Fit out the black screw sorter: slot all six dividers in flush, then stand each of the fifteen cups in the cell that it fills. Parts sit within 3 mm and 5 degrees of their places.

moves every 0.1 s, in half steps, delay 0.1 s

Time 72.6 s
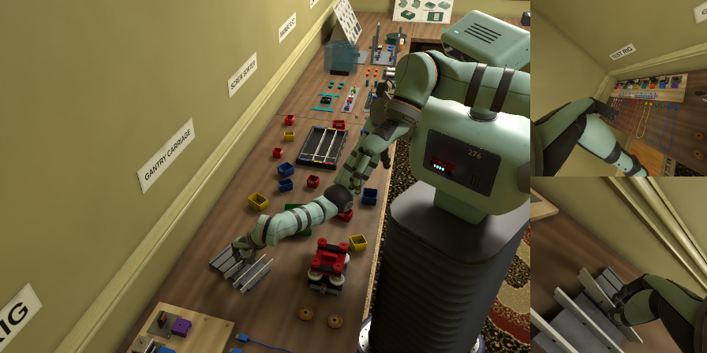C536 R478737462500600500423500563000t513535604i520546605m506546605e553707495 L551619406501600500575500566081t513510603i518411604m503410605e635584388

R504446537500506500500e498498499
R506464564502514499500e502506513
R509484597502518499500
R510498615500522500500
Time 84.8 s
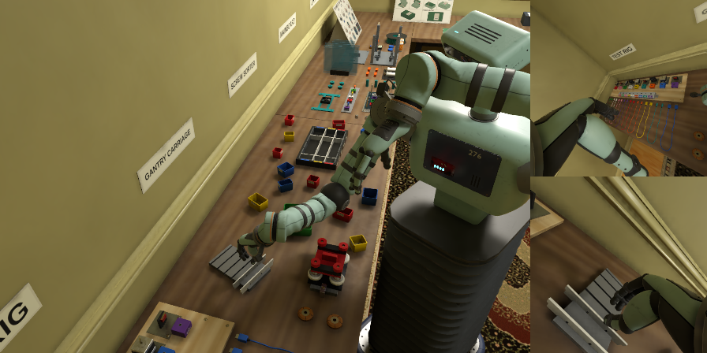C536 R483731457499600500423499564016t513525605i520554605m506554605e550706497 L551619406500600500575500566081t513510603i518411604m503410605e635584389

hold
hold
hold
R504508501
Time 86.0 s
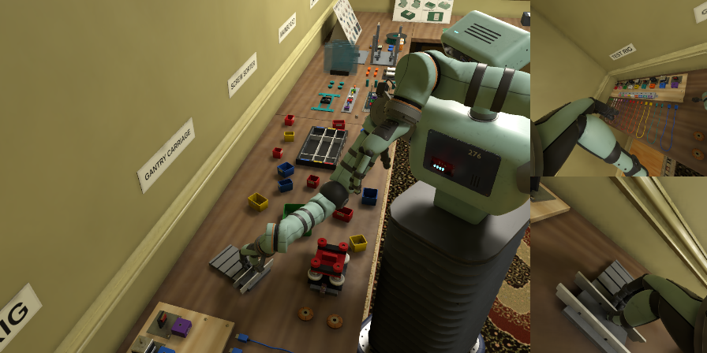C536 R483741457500600500423500564004t513532605i520549606m506547605e550707499 L551619406501600500575500566081t513510603i518411604m503410605e635584388

Rt500501500i500494500m500499500
Rt500501499i500495500
Rt500507498i500499499m499497499
R502498499t501512496i499498498m499495498
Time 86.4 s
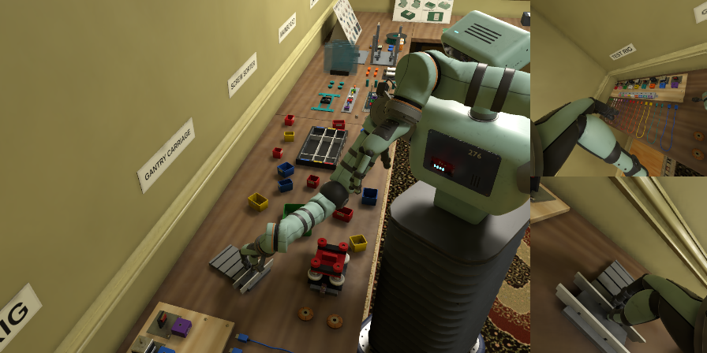C536 R483741457500600500423500564001t513532605i520545606m506546606e550707499 L551619406501600500575500566081t513510603i518411604m503410605e635584388

R502488499t501516495i499496498m499493497
R502474501t501514495i499495498
R501454502
R502440507i498494497
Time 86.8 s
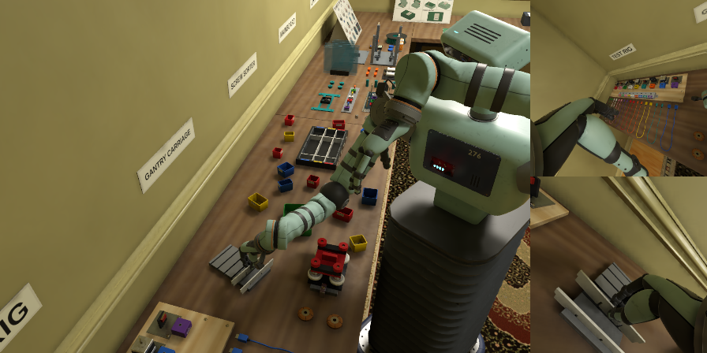C536 R483736457500600499423500563000t513535605i520546606m505546606e550707499 L551619406501600500575500566081t513510603i518411604m503410605e635584388

R502444528502506501500e500498492
R503456555502514501500e505504506
R501476588500520500500
R502494613500526500500
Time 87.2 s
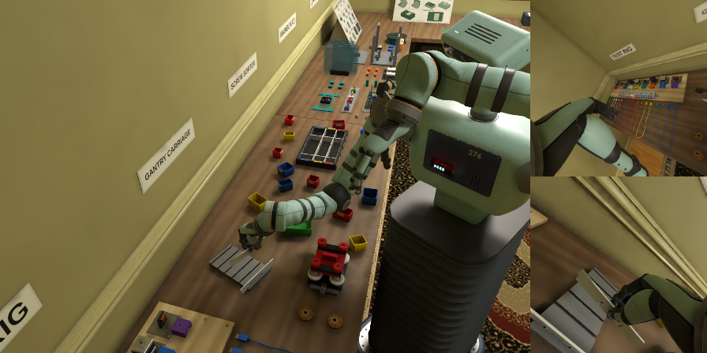C536 R483725465500600499427500569000t512535605i520546605m505546606e552707498 L551619406501600500575500566081t513510603i518411604m503410605e635584389

R502504620502528499500
R501504617502528499500
R502504620502528501500e509512547
R505504624502528501500e508512552
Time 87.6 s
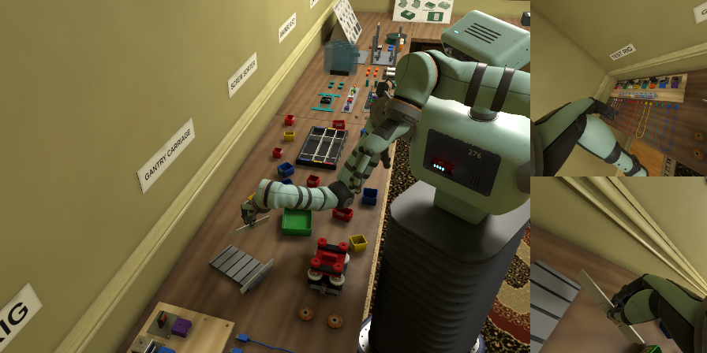C536 R484725491500600499443501582000t512535605i520546605m505546606e556712505 L551619406501600500575500566081t513510603i518411604m503410605e635584388

R511504624502524501500e513512550
R520504623502522501500e517512549
R526502616502520501500e519510549
R528502610502518501500e519508549
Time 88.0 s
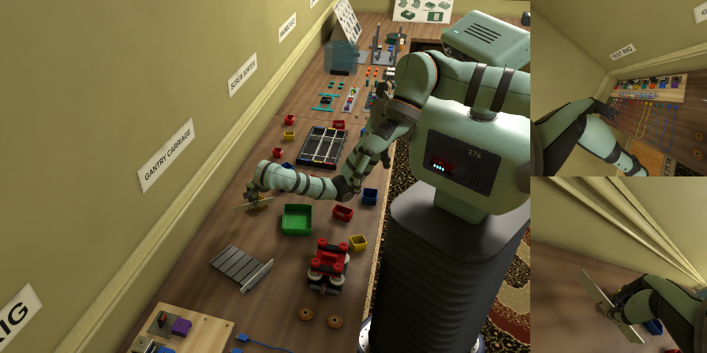C536 R486726519500600499459500591000t512535605i520546605m505546606e560715518 L551619406501600500575500566081t513510603i518411604m503410605e635584388

R529502615502518501500e520504554
R530502617501518498500e520500558
R531502620501520498500e520498560
R530502619502518501500
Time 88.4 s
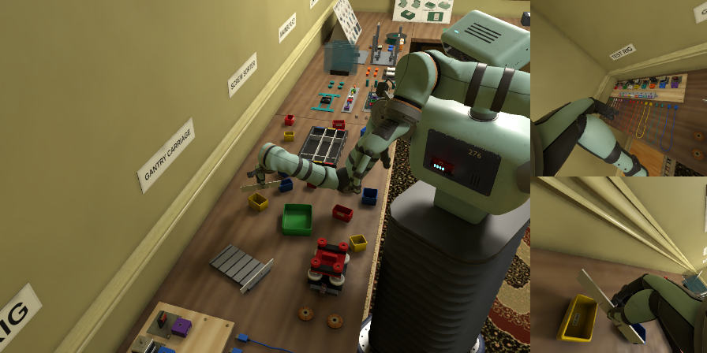C536 R493726545500600499472501596000t512535605i520546605m505546606e565716530 L551619406501600500575500566081t513510603i518411604m503410605e635584388

R529502615502518501500
R530500609502518501500
R535500606502518501500e522486559
R544502605502518501500e531486559
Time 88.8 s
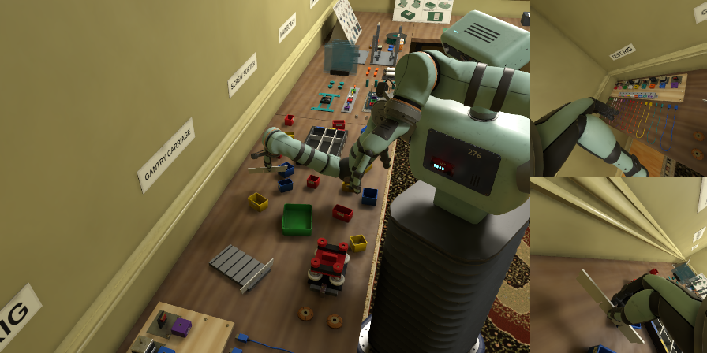C536 R499726570500600500485500599000t512535605i520546605m505546606e570715543 L551619407501600500575500566081t513510603i518411604m503410605e635584388

R564502596500520500500t501512496i499494498m500492496e541492543
R584502583500522500500e553500526
R594502571502522501500e559504518
R596502564502522499500e561504514
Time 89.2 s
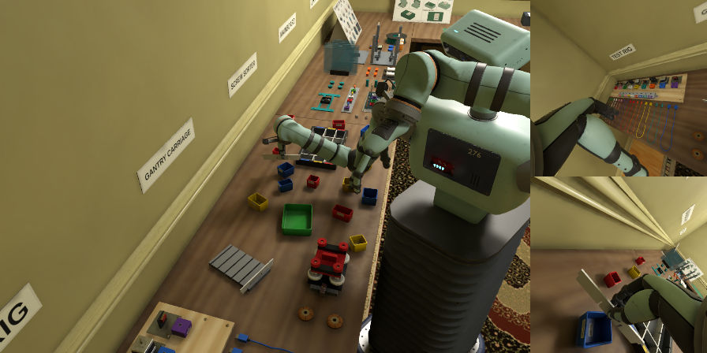C536 R514726590500600500501500600000t513535605i520546605m506546606e580713553 L551619407501600500575500566081t513510603i518411604m503410605e635584388

R598504562501522498500e561500512
R602504565500522500500e565496513
R604504566500522500500e567492513
R602504565502522499500e563488514
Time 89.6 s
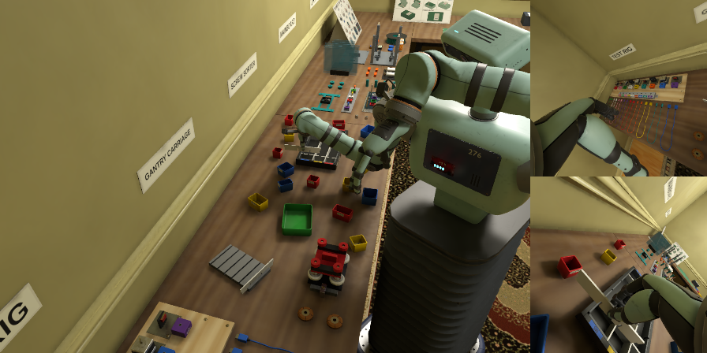C536 R536727605499600500518500598000t513535605i520546605m506546606e595713557 L551619406501600500575500566081t513510603i518411604m503410605e635584388

R584510554502520499500e555486512
R563518540500514500500e543488511
R537522521500508500500e529492507
R516520509
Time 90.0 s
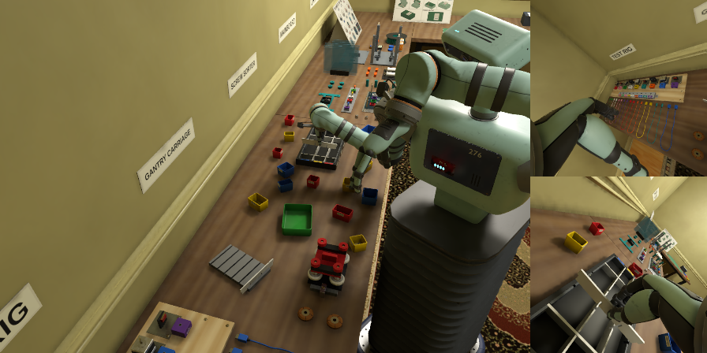C536 R552729615500600500530500595000t513535605i520546605m506546606e607710559 L551619407501600500575500566081t513510603i518411604m503410605e635584388

R506514502
hold
hold
hold
R502506499501500496500
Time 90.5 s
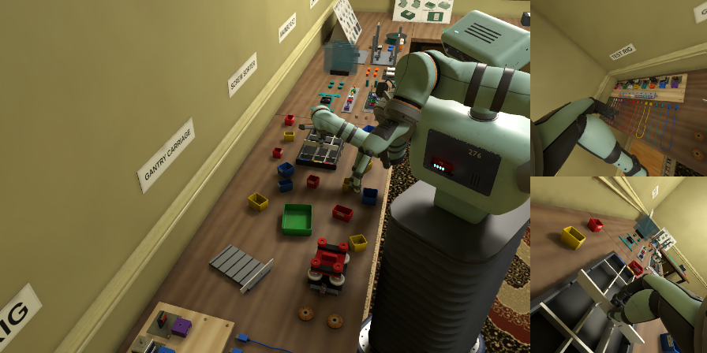C536 R553732616500600501531500595000t513535605i520546605m506546606e610710560 L551619406501600500575500566081t513510603i518411604m503410605e635584388

R502514499504498495500
R502516499
R502512499
R502510499498500499500
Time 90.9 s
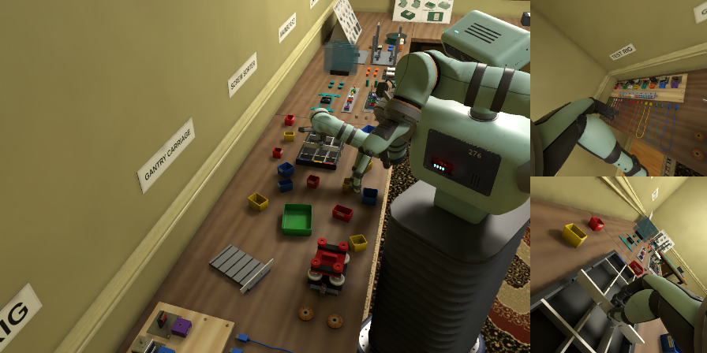C536 R553734616502600502530497595000t513535605i520546605m506546606e611710560 L551619406501600500575500566081t513510603i518411604m503410605e635584388

R502508499
R502510501
R502512501
hold
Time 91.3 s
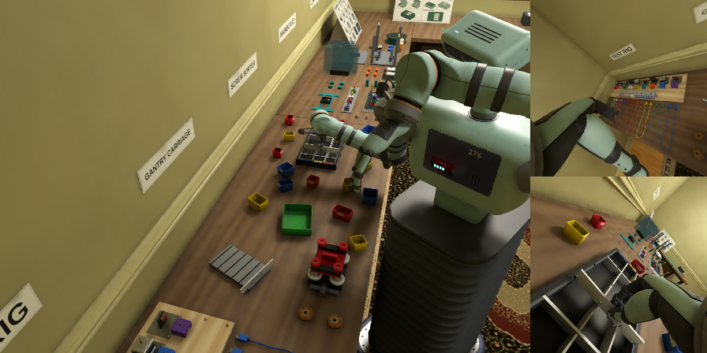C536 R553736616503600501530498595000t513535605i520546605m506546606e611710560 L551619406501600500575500566081t513510603i518411604m503410605e635584388

R502502499
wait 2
R502502501
R502502501501500498500
R502504501501502498500
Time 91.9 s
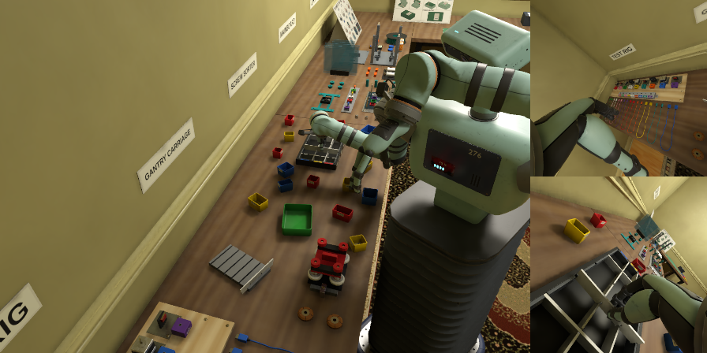C536 R554737616503600501530498595000t513535605i520546605m506546606e611710559 L551619406501600500575500566081t513510603i518411604m503410605e635584388

R502506501
R501506502498500499500
R503506503
hold
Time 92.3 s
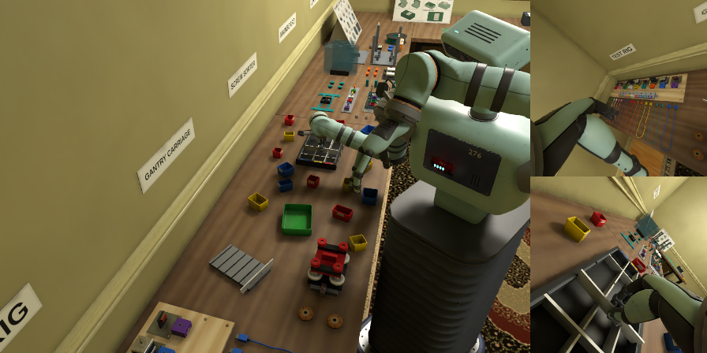C536 R553737616504600501531498595000t513535605i520546605m506546606e610710560 L551619406501600500575500566081t513510603i518411604m503410605e635584388

R502504499
R502506499
R502506501501502498500
R502506501499500498500
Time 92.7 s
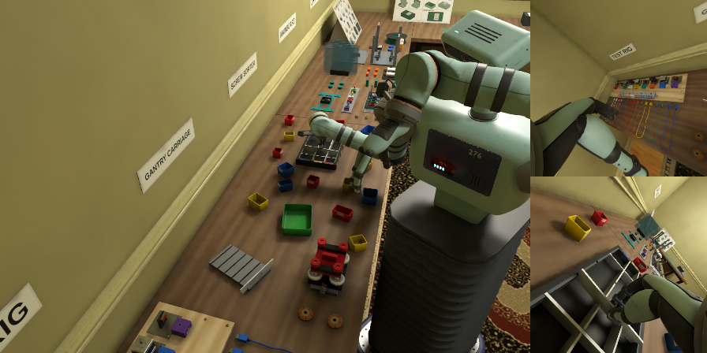C536 R554738616504600501530498595000t513535605i520546605m506545606e610710560 L551619406501600500575500566081t513510603i518411604m503410605e635584388

R500506500499500498500
R502504501499500498500
R502502501
hold
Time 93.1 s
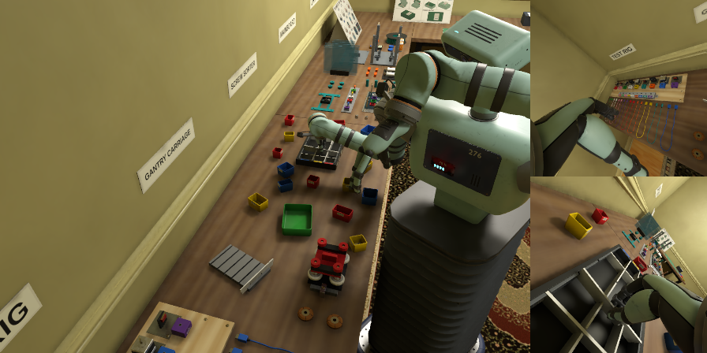C536 R553739616506600500531498595000t512535605i520546605m506545606e609710560 L551619406501600500575500566081t513510603i518411604m503410605e635584388

hold
R500496500499500496500
R500492500498498493500
R500496500500500494500
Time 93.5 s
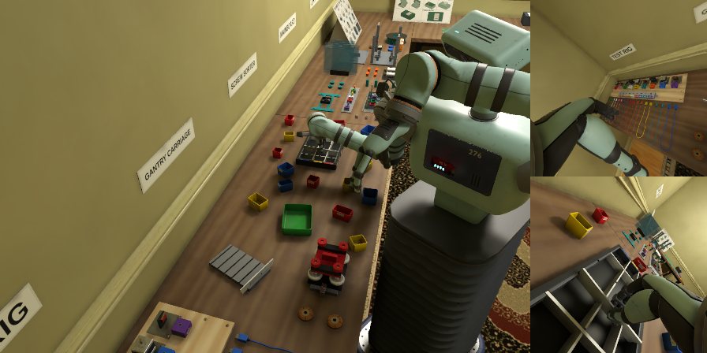C536 R553738616509600499530498595000t512535605i520546605m506545606e608710560 L551619406501600500575500566081t513510603i518411604m503410605e635584388

R502502499
R502504499499498498500
R502504499t502513495i499496498m498492495
R502504501
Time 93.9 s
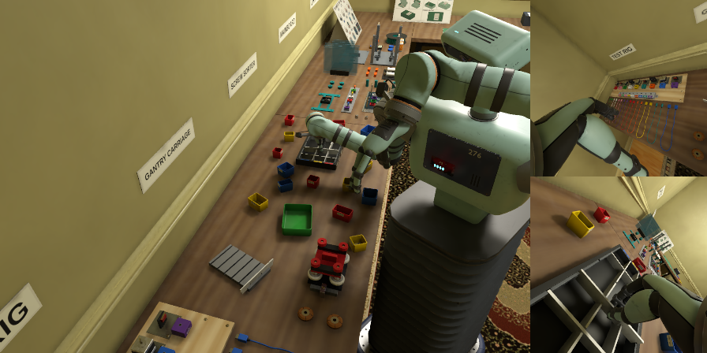C536 R553738616511599499530498595000t513535605i520546605m506545606e607710560 L551619406501600500575500566081t513510603i518411604m503410605e635584388

R502506501499500498500
hold
hold
R502502501
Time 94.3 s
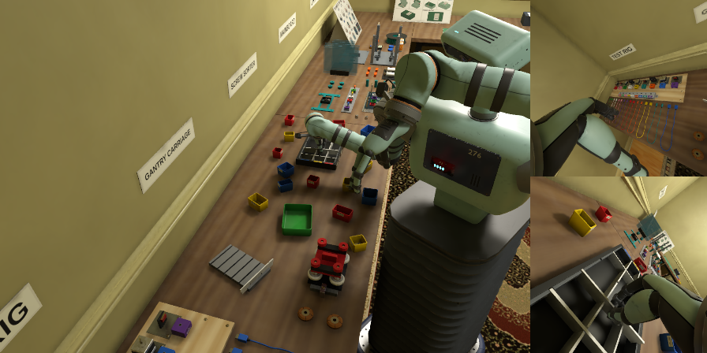C536 R553739616513599498529498596000t513535605i520546605m504545605e606710560 L550619406501600500575500566081t513510603i518411604m503410605e635584388

hold
hold
R504496501500500506500e509494505
R506492502499500512500e517492505
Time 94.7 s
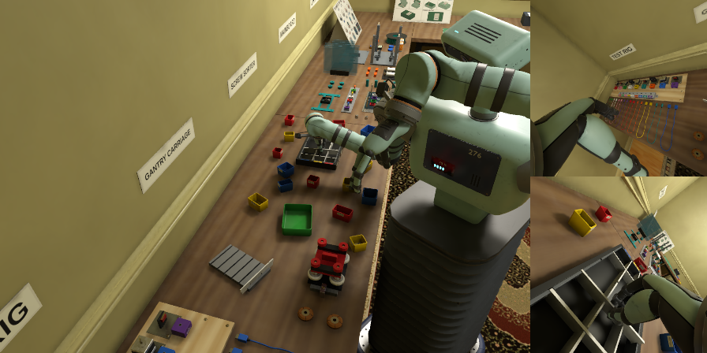C536 R553739616512599498529498596000t512535605i520546605m504545605e606710560 L551619406501600500575500566081t513510603i518411604m503410605e635584388

Rt501512496
R504500501499498504500
R502504501501500502500
R501506498501504502500
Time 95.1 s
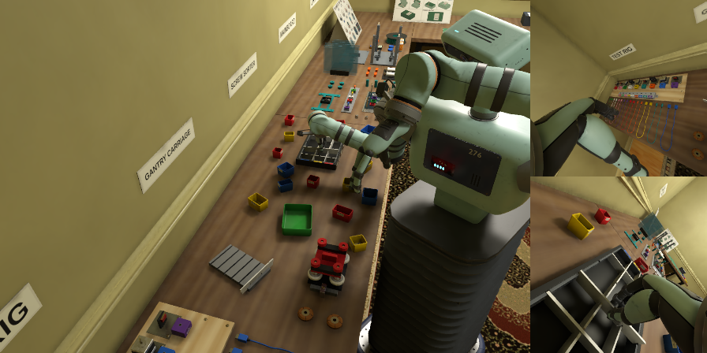C536 R553738616507600497529501596000t512534605i519546605m504545605e609709561 L551619406501600500575500566081t513510603i518411604m503410605e635584388

R502506499
R504506499501500502500
R504504499501498502500
hold
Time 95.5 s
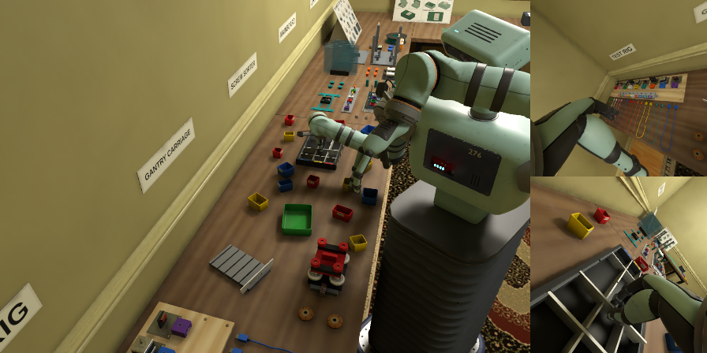C536 R553739616505600498530500595000t512535605i519546605m504545605e610709560 L550619406501600500575500566081t513510603i518411604m503410605e635584388

hold
R504498501499502504500
R504494501496502507500
R504496501498502506500
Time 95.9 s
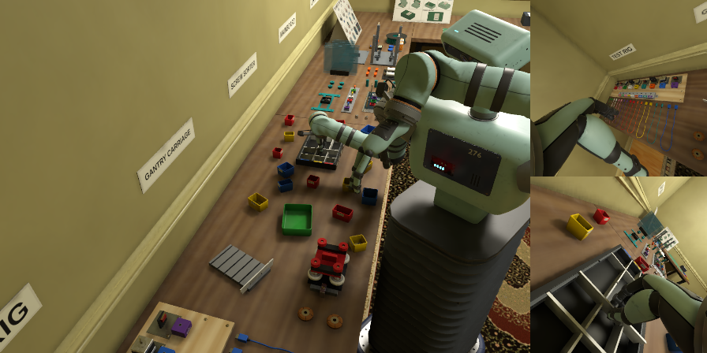C536 R553738616503600498530501595000t512535605i519546605m504545605e610709560 L550619406501600500575500566081t513510603i518411604m503410605e635584388

hold
R502504501499498502500
R503506503499496502500
R504506501501498502500
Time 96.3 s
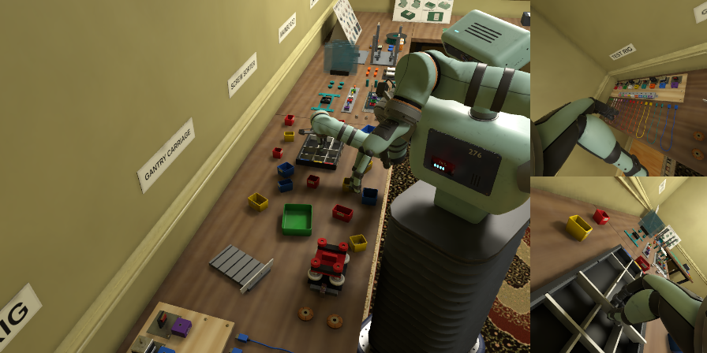C536 R553738616501600497529503596000t512534605i519546605m504545605e611709560 L551619406501600500575500566081t513510603i518411604m503410605e635584388

R504506499501502502500t501513495m501493497
R504506501501502502500
hold
hold
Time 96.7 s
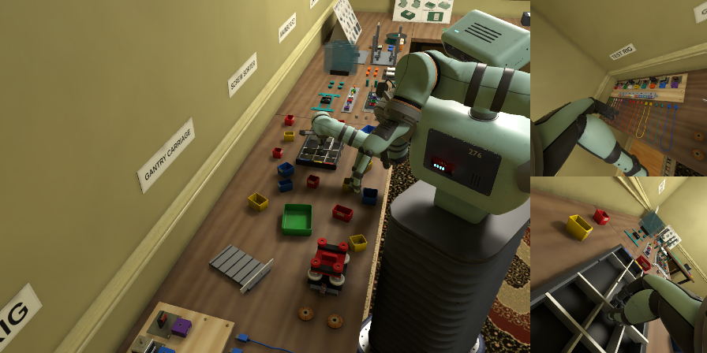C536 R553739616500600498530502595000t512534605i519546605m506545605e612709560 L551619406501600500575500566081t513510603i518411604m503410605e635584388

R502488501
R502478501
R502484501
hold
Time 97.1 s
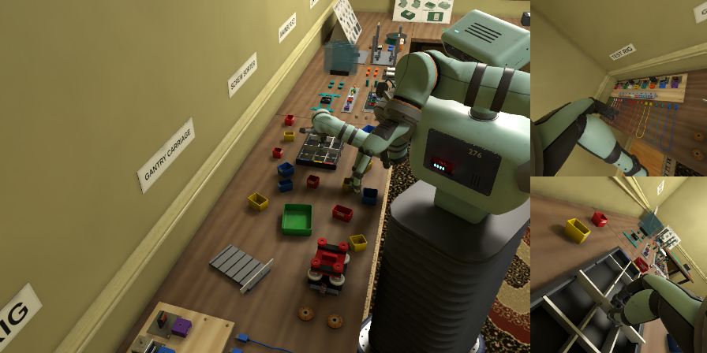C536 R554736616499600498530502595000t513534605i519546605m506545605e612709560 L551619407501600500575500566081t513510603i518411604m503410605e635584388

hold
hold
R503504497499498502500
R502506494501496502500
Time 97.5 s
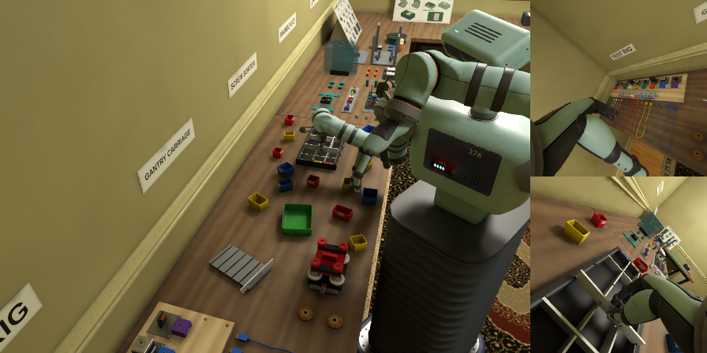C536 R554736616499600498530502596000t513535605i519546605m506545605e611709560 L551619406501600500575500566081t513510603i518411604m503410605e635584388

R501508496
R504508501
hold
R502504501499498502500
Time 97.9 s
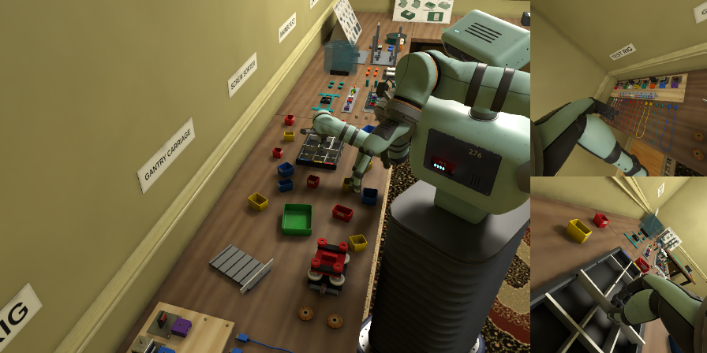C536 R554737616499600498528502596000t513535605i519546605m506545605e613709559 L551619406501600500575500566081t513510603i518411604m503410605e635584388

R502506501
R502506499
R502504499
R502504501499502498500
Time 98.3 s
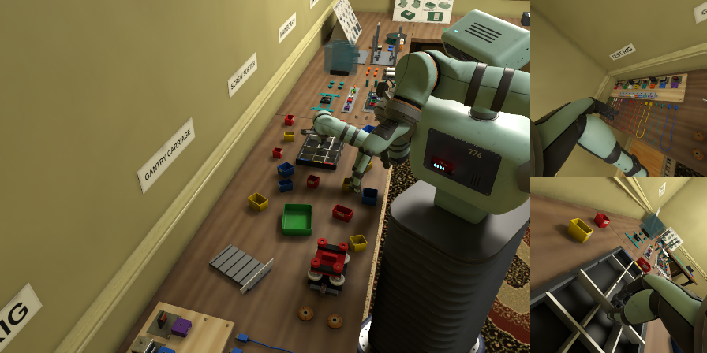C536 R554738616498600498527502596000t513535605i519546605m506545605e614709560 L551619407501600500575500566081t513510603i518411604m503410605e635584388

R502506501
R502506501499500496500
hold
hold
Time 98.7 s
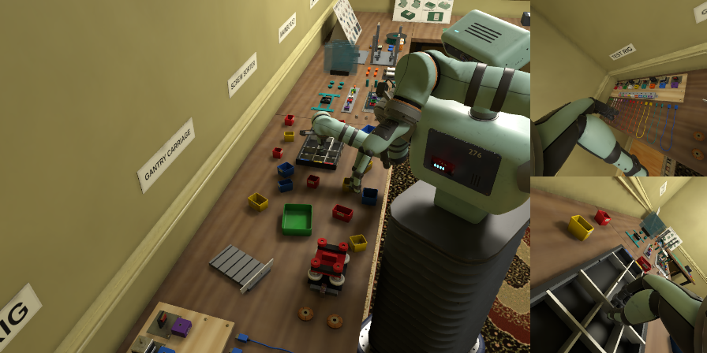C536 R554739616501600497528502596000t513535605i519546605m506545605e612709560 L551619406501600500575500566081t513510603i518411604m503410605e635584388

hold
R502504499
R502508499t500510497i500497500m499495498
R502508501t500503499i500499500m500498499
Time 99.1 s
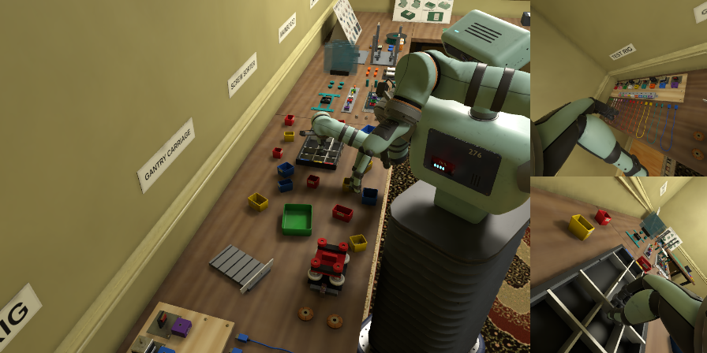C536 R554739616501600497528502596000t513535605i520546605m506545605e612709560 L551619406501600500575500566081t513510603i518411604m503410605e635584388

R502508501t500499500i500500499m500501500
Rt500499500i500501500
Rt500499500i500502500m500502500
Rt500498500i500503500m500503500
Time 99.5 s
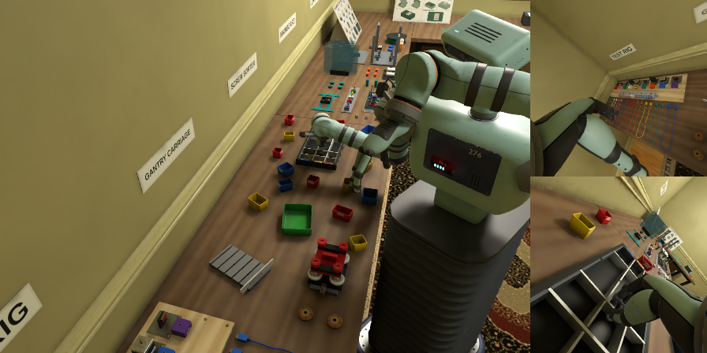C536 R554741616501600497528502596002t513533605i520547605m506547606e612709560 L551619406501600500575500566081t513510603i518411604m503410605e635584388

Rt500493500i500506500m500506500
Rt500492499i500507500m500506500
Rt500494499i500504500m499504500
R502494501i500501500
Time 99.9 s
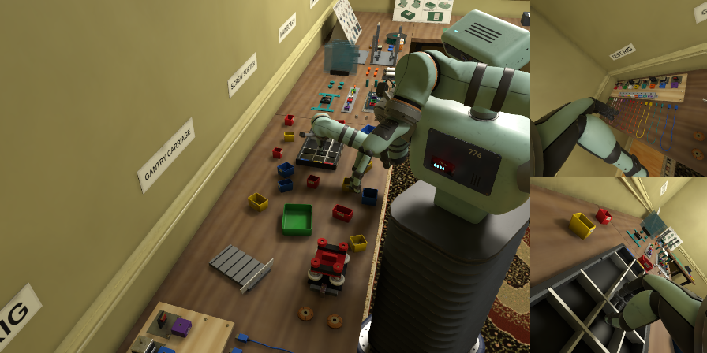C536 R554741616501600497528502596014t513526605i520553605m506552605e612709560 L551619407501600500575500566081t513510603i518411604m503410605e635584388

R502480499t500499500e500496506
R502460499
R502440501500498500500
R490436493500488500500
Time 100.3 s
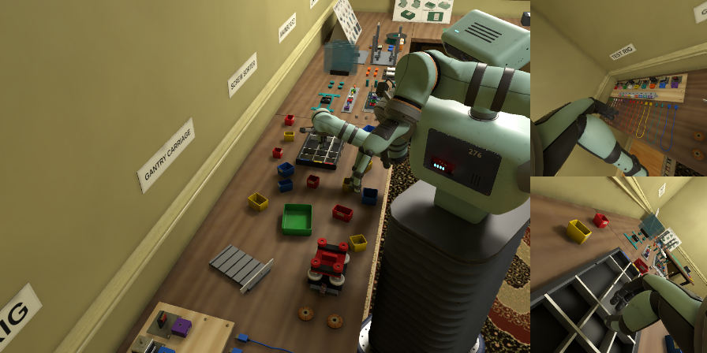C536 R554734616501600497528502596016t513525605i520554605m505553606e612709560 L551619407501600500575500566081t513510603i518411604m503410605e635584388

R473448479499476502500
R454466466499458502500
R434480454499440502500e510478530
R424490446499432502500
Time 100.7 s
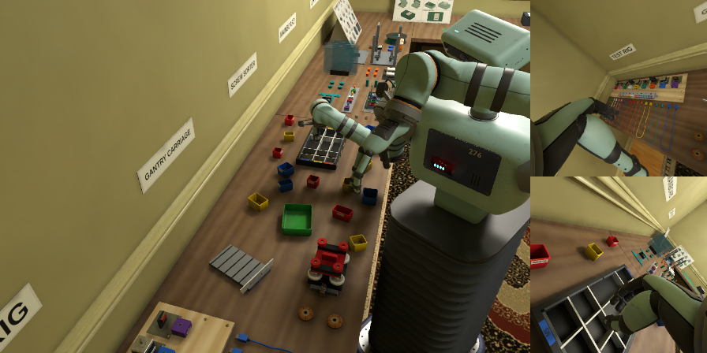C536 R545723610500600498503502600016t513525605i520554605m505553606e609708562 L551619406501600500575500566081t513510603i518411604m503410605e635584388

R422494446499430502500
R422496446499428502500
R420496445499426504500
R420494445499426504500
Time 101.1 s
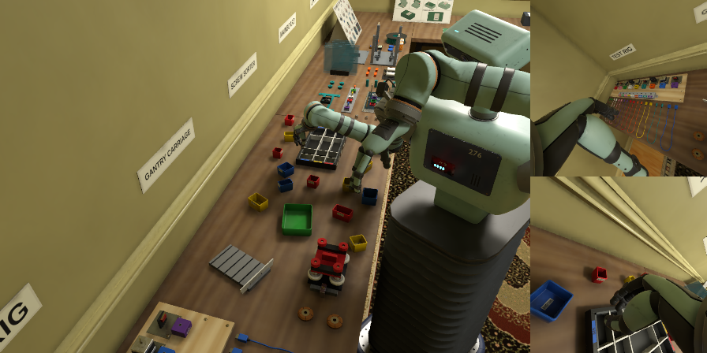C536 R528722598501600498451502587016t513525605i520554605m505553606e609703569 L551619406501600500575500566081t513510603i518411604m503410605e635584388

R421494443499428504500
R424494438499428504500
R431494430499428504500
R442494412499430504500
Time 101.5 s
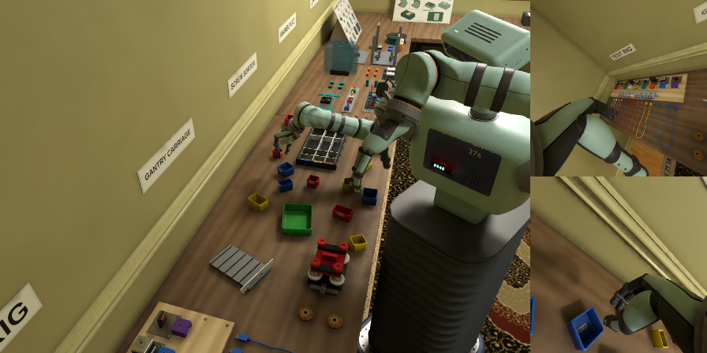C536 R510720585501600499413501548016t513525605i520554605m505553606e603698576 L551619407501600500575500566081t513510603i518411604m503410605e635584388

R454494395499430502500
R460494382498428501500
R463494372498428501500e442498500
R463494370498428501500e431500492
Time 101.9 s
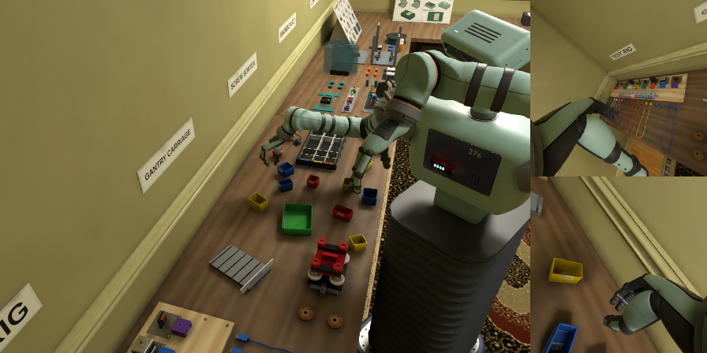C536 R499719561501600499400501497016t513525605i520554605m505553606e593695579 L551619406501600500575500566081t513510603i518411604m503410605e635584388

R464494375498428501500e423494492
R465494379499430502500e417492486
R465494379499432502500e409492477
R467494380498432501500e405490468
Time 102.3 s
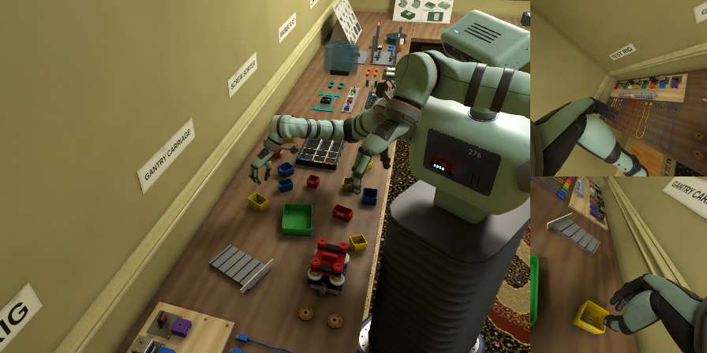C536 R491717534500600500416500446016t513525605i520554605m505553606e576695577 L550619406501600500575500566081t513510603i518411604m503410605e635584388

R470494383498432501500e406488458
R482492391498430501500e412488451
R494492400498430501500e421488450
R506494408499430502500e430486448
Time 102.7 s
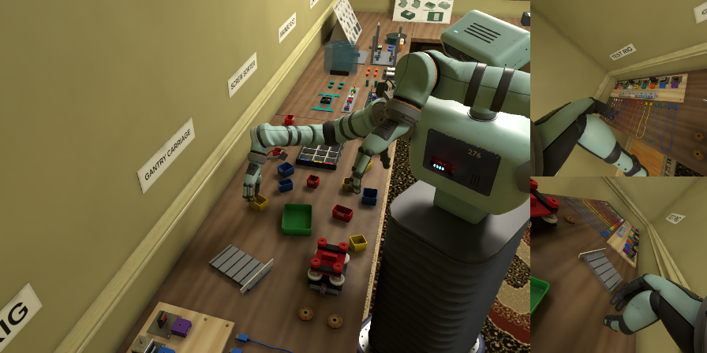C536 R485716509500600500455500411016t513525605i520554605m505553606e556692568 L550619406501600500575500566081t513510603i518411604m503410605e635584388

R513494412500428500500e435484445
R517494415500428500500e435484439
R517494415500428500500e437484431
R517492415498428499500e440482422
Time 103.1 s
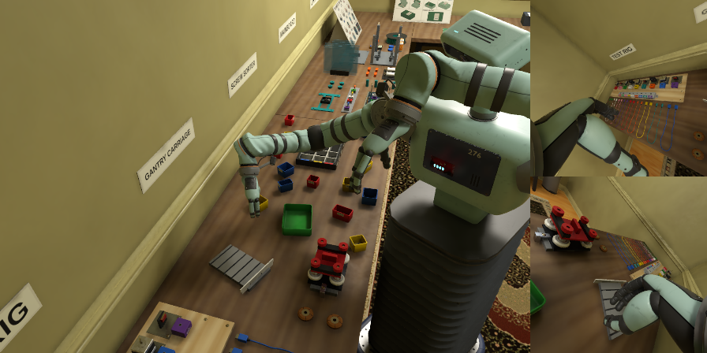C536 R488714490500600500508500400016t513525605i520554605m505553606e541689556 L551619406501600500575500566081t513510603i518411604m503410605e635584388

R516492417498430499500e444478415
R517492420499432502500e449476410
R517492422499432502500e455474403
R515494434500444500500
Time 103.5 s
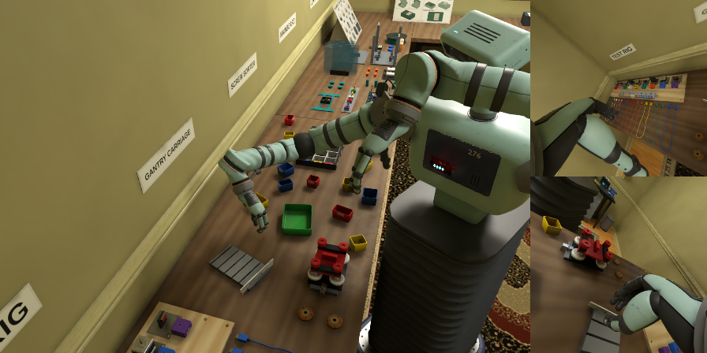C536 R491713471500600500559500419016t513525605i520554605m505553606e529685538 L550619406501600500575500566081t513510603i518411604m503410605e635584388

R512496453502462501500
R507498477499480502500
R504500493
R504500499500500500500
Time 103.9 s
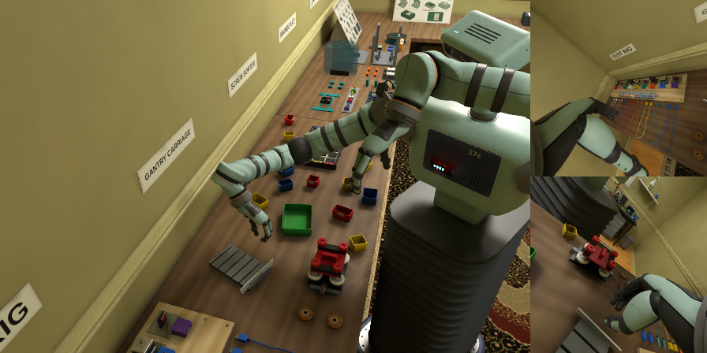C536 R492712463500600500578500437016t513525605i520554605m505553606e524681524 L550619406501600500575500566081t513510603i518411604m503410605e635584388

hold
hold
B505502500
B515508500
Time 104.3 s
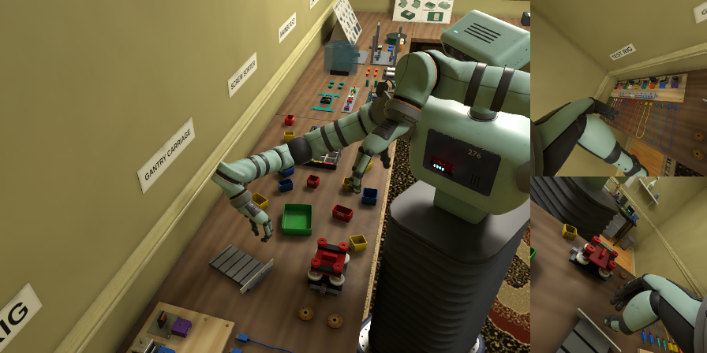C536 R492712463500600500577500437016t513525605i520554605m505553606e524681524 L551619407501600500575500566081t513510603i518411604m503410605e635584388

B525514500
R499504489 B528515500
B521511500
hold
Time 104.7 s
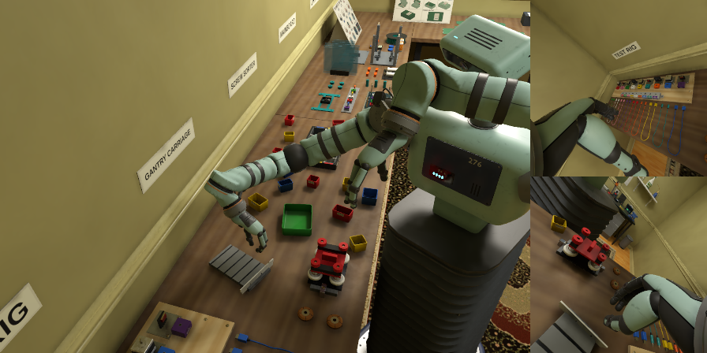C536 R488712450500600501577500437016t513525605i520554605m505553606e520681514 L546620394501600500575499566081t513510603i518411604m503410605e632584378

hold
hold
hold
hold
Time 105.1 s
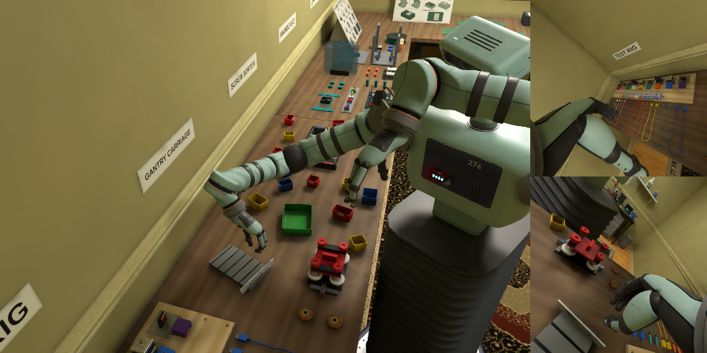C536 R488711452499600499577500437016t513525605i520554605m505553606e520681513 L547618397500600499575501566081t513510603i518411604m503410605e632583377

hold
hold
hold
hold
